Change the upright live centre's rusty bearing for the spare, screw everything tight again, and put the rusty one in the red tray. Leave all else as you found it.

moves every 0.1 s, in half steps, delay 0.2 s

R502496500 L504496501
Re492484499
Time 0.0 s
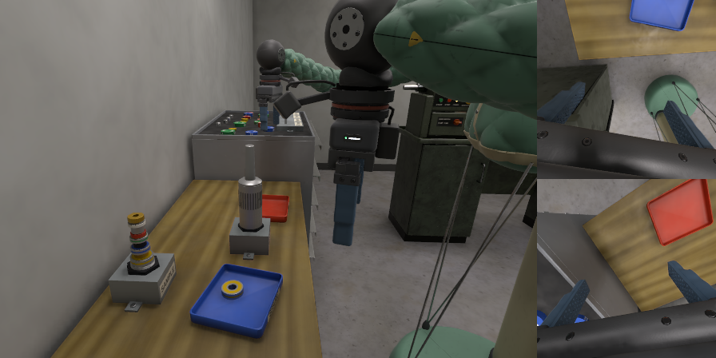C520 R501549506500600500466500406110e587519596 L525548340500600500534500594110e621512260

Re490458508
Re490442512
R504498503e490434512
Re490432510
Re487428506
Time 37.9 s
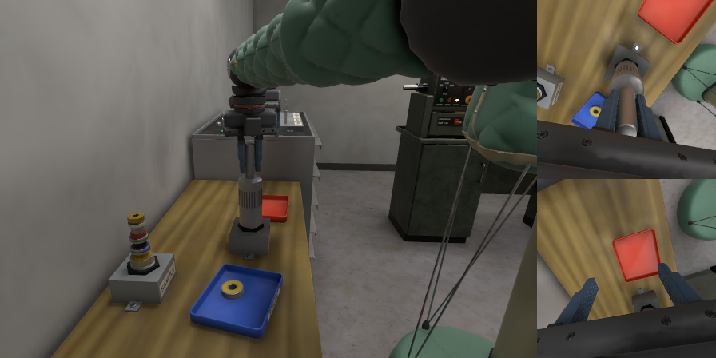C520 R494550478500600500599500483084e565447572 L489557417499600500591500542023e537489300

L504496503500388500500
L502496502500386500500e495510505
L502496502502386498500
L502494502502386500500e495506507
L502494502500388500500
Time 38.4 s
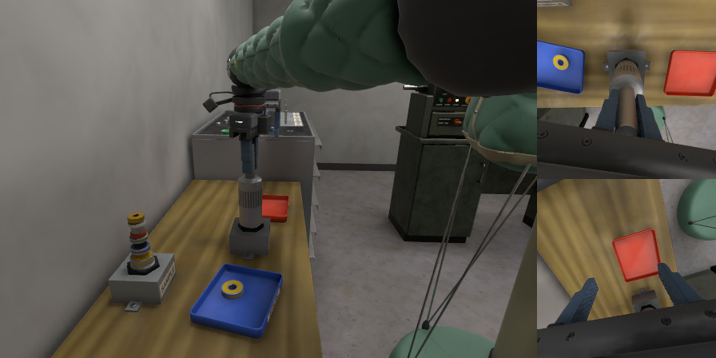C520 R494550478500600500599500483084e565447572 L489557417500600499509501600023e537490301

L502494502500386500500
L502494500502386500500e497508506
L502494500502384502500
L504494501500388502500e495502505
L504494503500392500500
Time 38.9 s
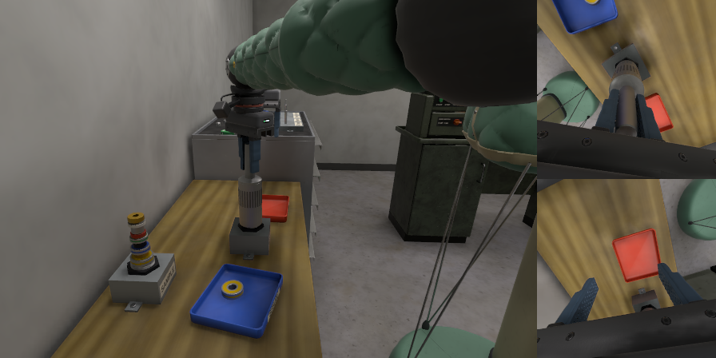C520 R494550478500600500599500483084e565447572 L489557417500600500413500550023e537491300

L502494502500422500500
L502492500500456500500
L504476501500480500500
L504454501
L502426502
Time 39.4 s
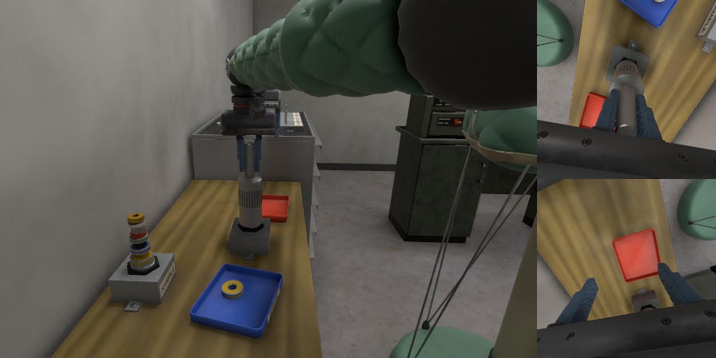C520 R494550478500600500599500483084e565447572 L489556417501600500400501491023e537491300

L502408502
L504396503e490470508
L504398503e490470508
L504420503e490480510
L504446503e490486510
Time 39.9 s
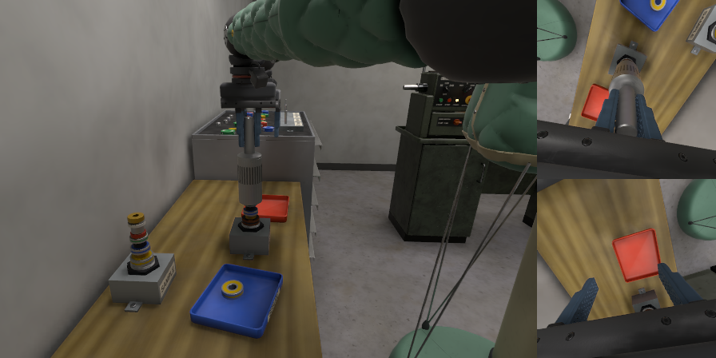C520 R494550478500600500599500483084e565447572 L489535417501600500400501491023e537484300

L502468502
hold
L502490500
hold
hold
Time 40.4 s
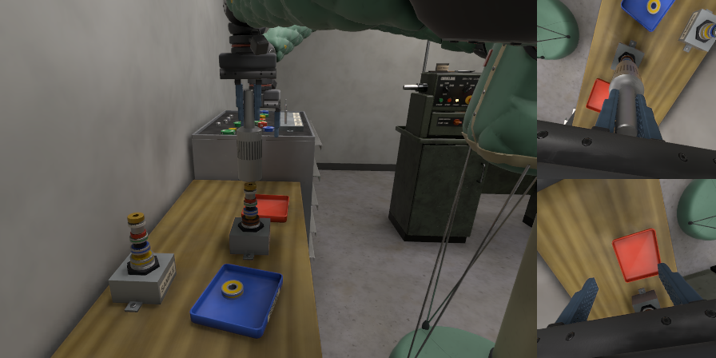C520 R494550478500600500599500483084e566447572 L489529417500600500400500491023e536482300

hold
hold
L504492503
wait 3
R503496484500500500497 L494490487
R500496464500500500489 L485490467
R499496435 L472490438
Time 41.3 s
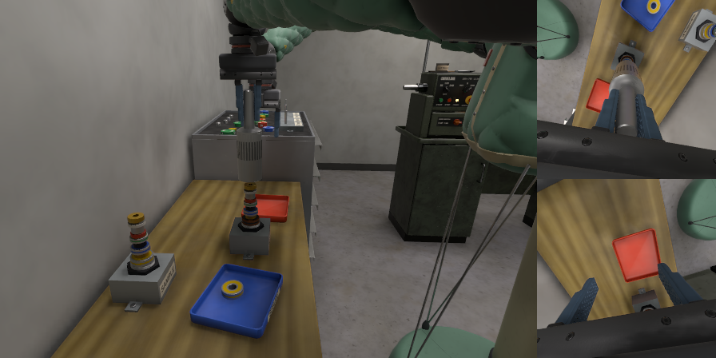C520 R494550476501600500599499483080e565447572 L488529415500600500400500491023e537482300

R497496412500500500493 L460492416
R497498400 L453490407
R495498400500500502491 L453490407e532496469
R495496400 L453490409e531496471
R496496398500500502493 L453492407e529498475
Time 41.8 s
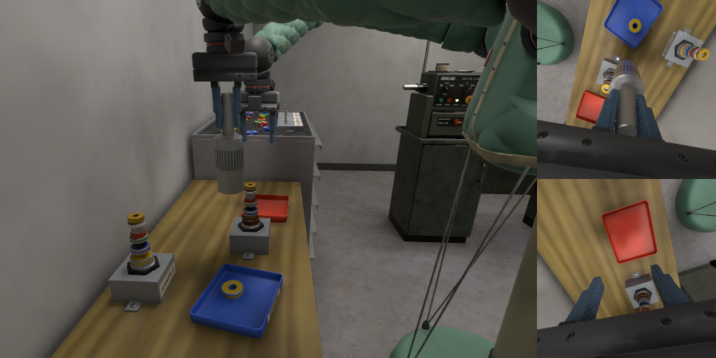C520 R492550452500600500599500483057e556449555 L476529392501600500400501491023e547482290

R498498398500500500500 L457508411
R498506398500500500493 L458526415
R495524404 L463548422
R495542414498500502497 L466562429
R497544437 L467570433
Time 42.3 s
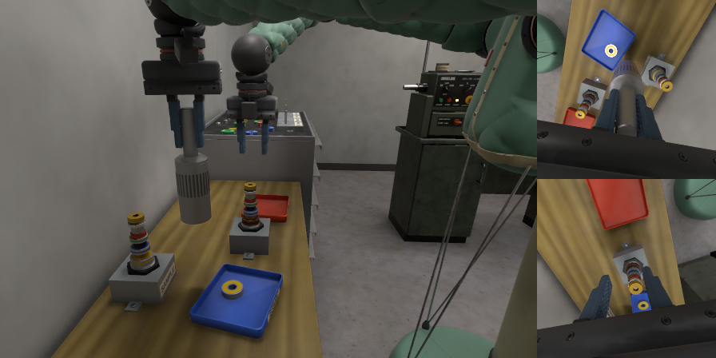C520 R490552427501600501599500483043e548453532 L465536371500600500400500491023e556483282

R501534460 L469568436
R503516482 L470566438
R505502497500500500500 L472566440e493516507
L475572447e488516510
L481572456e483518513
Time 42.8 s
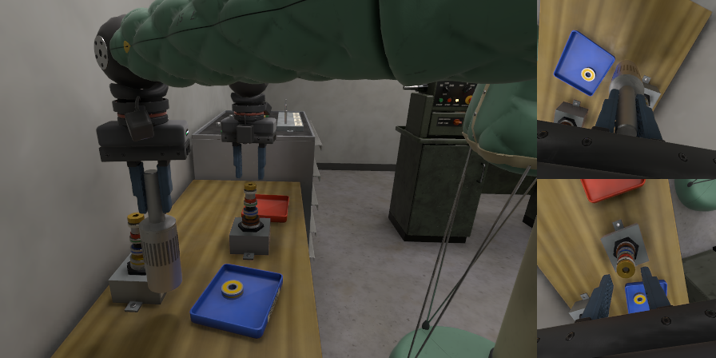C520 R489560417501600500598499483040e546459522 L455558352500600500400500491023e559486280

L490560476e479522517
R502496500 L497534493e479516517
L502516502e481512515
L503506505500500502513e481504513
Le481506513
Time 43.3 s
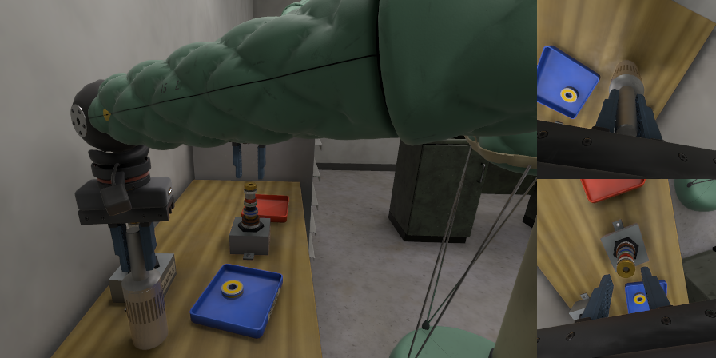C520 R489560416501600500599499483040e545459522 L452572347501600500400501491023e558489281

hold
hold
hold
hold
hold
